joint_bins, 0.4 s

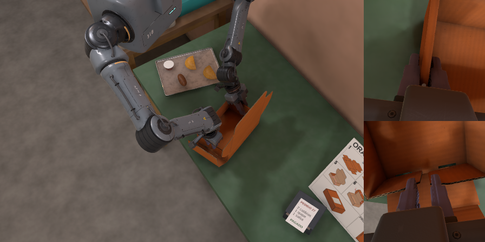R joints 70 27 -121 97 -43 -20 71, 363 -101 76, 2 15 -99, 99 -11 0, 20. L joints 30 41 -93 100 3 -55 84, 382 137 41, 50 -6 -86, -10 -99 1, 16. Torso joints 588. Base. Camera 823 -812 1618, -35 40 -85, 82 57 -7

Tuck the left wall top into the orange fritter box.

128 128 128 128 128 128 128 61 128 129 129 129 127 129 128 18 128 128 128 128
